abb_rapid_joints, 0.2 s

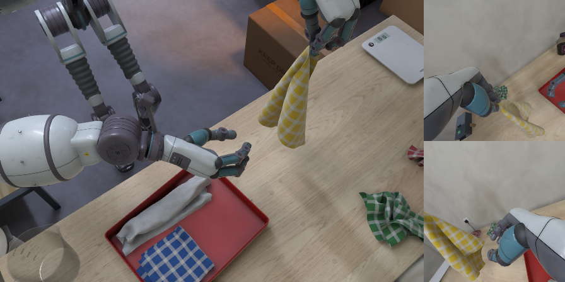R joints 99 47 -76 110 54 -25 100, 767 47 1079, -1 92 -40, 100 1 0, 24, tips 21 36 153, 30 80 155, 6 80 154. L joints 151 48 -100 100 82 -81 51, 771 221 1286, 0 8 -100, -100 -1 0, 0, tips 20 -51 153, 32 -64 155, 6 -58 153. Torso joints 429. Base. Camera 1067 -233 1790, -41 29 -87, 58 81 0
T_ROB_R: MoveAbsJ [98.6,46.7,-75.6,110.2,54.4,-25.3,99.8], vmax, fine, tool0;
T_ROB_R: g_MoveTo 24.4;
T_ROB_R: Set_thumb [21.1,35.5,153.3];
T_ROB_R: Set_index [29.8,80.3,154.9];
T_ROB_R: Set_middle [5.9,80.3,154.3];
T_ROB_L: MoveAbsJ [150.7,48.2,-99.8,100.4,82.1,-81.1,51.0], vmax, fine, tool0;
T_ROB_L: g_MoveTo 0.0;
T_ROB_L: Set_thumb [20.0,-50.8,153.4];
T_ROB_L: Set_index [31.7,-63.7,155.3];
T_ROB_L: Set_middle [5.8,-58.0,153.4];
Set_torso [429.2];
Set_base [0.0,0.0,0.0];

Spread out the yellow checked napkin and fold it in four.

T_ROB_R: MoveAbsJ [98.5,46.7,-75.7,110.1,54.3,-25.2,99.8], vmax, fine, tool0;
T_ROB_R: g_MoveTo 24.7;
T_ROB_R: Set_thumb [21.1,35.6,153.3];
T_ROB_R: Set_index [29.9,80.2,155.0];
T_ROB_R: Set_middle [6.0,80.4,155.1];
T_ROB_L: MoveAbsJ [152.2,45.2,-102.1,100.5,78.8,-84.9,49.6], vmax, fine, tool0;
T_ROB_L: Set_thumb [25.9,-85.8,137.1];
T_ROB_L: Set_index [27.7,-37.9,143.6];
T_ROB_L: Set_middle [6.9,-49.2,148.5];
Set_base [0.0,-0.1,0.0];
